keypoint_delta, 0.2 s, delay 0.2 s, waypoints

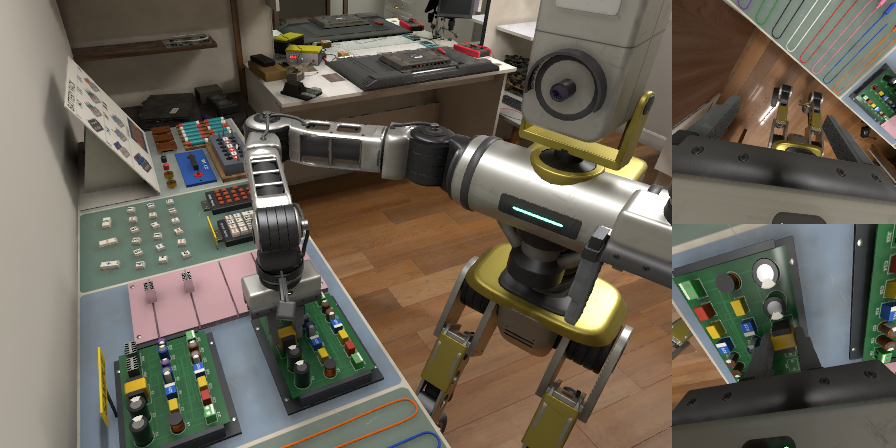R -81 590 539, 0 100 0, -92 0 -40, 29. L 265 313 274, 0 100 0, -75 0 66, 110. Base. Camera 639, 0 57 82, 100 0 0

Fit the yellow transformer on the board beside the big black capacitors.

R499501499474500489526500512 L500500500 B499500500
